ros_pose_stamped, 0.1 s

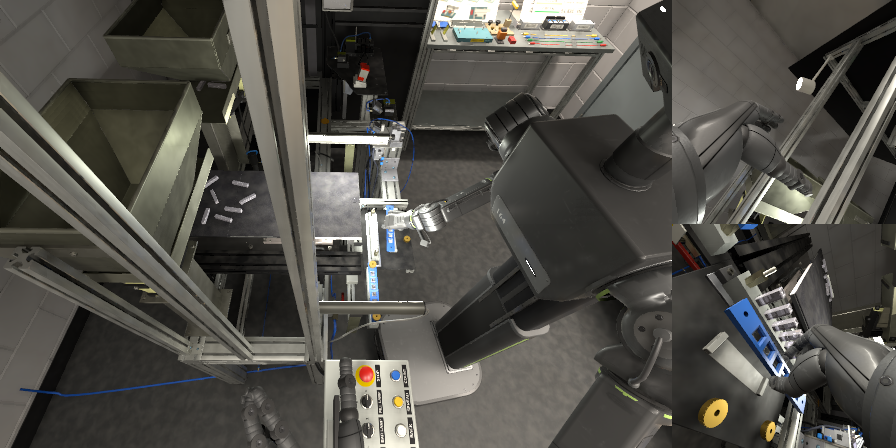R 216 -319 883, -10 -41 -91, 97 -24 0, 11, tips 13 23 104, 12 57 105, 5 37 53, -8 35 47, -18 35 43. L 548 194 1457, 15 -98 13, -88 -19 -43, 81, tips 13 10 103, 18 -89 104, 3 -89 105, -11 -90 102, -24 -88 86. Base. Camera 533 235 1793, -11 -55 -83, -99 17 2
right_pose: {position: {x: 0.2162, y: -0.3186, z: 0.8830}, orientation: {x: 0.767, y: 0.603, z: -0.172, w: 0.133}}
right_gripper: {position: 0.0111}
right_thumb: {thumb_x: 0.0128, thumb_y: 0.0233, thumb_z: 0.1042}
right_index: {index_x: 0.0124, index_y: 0.0567, index_z: 0.1049}
right_middle: {middle_x: 0.0052, middle_y: 0.0374, middle_z: 0.0531}
right_ring: {ring_x: -0.0084, ring_y: 0.0346, ring_z: 0.0474}
right_little: {little_x: -0.0181, little_y: 0.0347, little_z: 0.0430}
left_pose: {position: {x: 0.5479, y: 0.1939, z: 1.4565}, orientation: {x: 0.389, y: -0.531, z: 0.666, w: 0.351}}
left_gripper: {position: 0.0806}
left_thumb: {thumb_x: 0.0126, thumb_y: 0.0103, thumb_z: 0.1033}
left_index: {index_x: 0.0178, index_y: -0.0890, index_z: 0.1043}
left_middle: {middle_x: 0.0033, middle_y: -0.0895, middle_z: 0.1053}
left_ring: {ring_x: -0.0106, ring_y: -0.0901, ring_z: 0.1021}
left_little: {little_x: -0.0236, little_y: -0.0879, little_z: 0.0857}
base: {forward: 0.0000, left: 0.0000, turn_left: 0.000}

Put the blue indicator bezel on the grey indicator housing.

right_pose: {position: {x: 0.2332, y: -0.3161, z: 0.9229}, orientation: {x: 0.760, y: 0.612, z: -0.171, w: 0.135}}
right_gripper: {position: 0.0000}
right_thumb: {thumb_x: 0.0139, thumb_y: 0.0369, thumb_z: 0.1003}
right_index: {index_x: 0.0147, index_y: 0.0436, index_z: 0.1013}
right_middle: {middle_x: 0.0052, middle_y: 0.0370, middle_z: 0.0534}
right_ring: {ring_x: -0.0087, ring_y: 0.0343, ring_z: 0.0479}
right_little: {little_x: -0.0177, little_y: 0.0343, little_z: 0.0433}
left_pose: {position: {x: 0.5479, y: 0.1939, z: 1.4565}, orientation: {x: 0.389, y: -0.532, z: 0.666, w: 0.350}}
base: {forward: 0.0000, left: -0.0001, turn_left: 0.000}
